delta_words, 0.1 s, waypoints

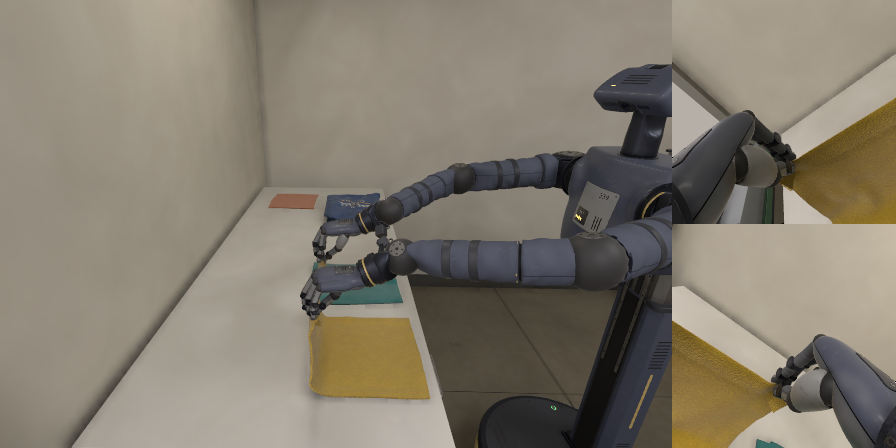R -37 472 915, -42 91 1, -91 -42 3, 0, tips 15 41 124, 23 52 126, 7 52 126, -13 47 122, -28 49 110. L -45 471 679, -42 91 1, 91 42 -3, 0, tips 14 -40 125, 21 -52 126, 6 -54 127, -13 -46 122, -28 -49 109. Base. Camera 1487, 0 38 93, 100 0 0

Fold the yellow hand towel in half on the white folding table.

R up 1 away 2 tipaway 0t507544472i495471485m497486492r500500500l500500500 L up 1 near 1 tipaway 0t507454471i497527485m499516491r500499500l500500500 B500500500
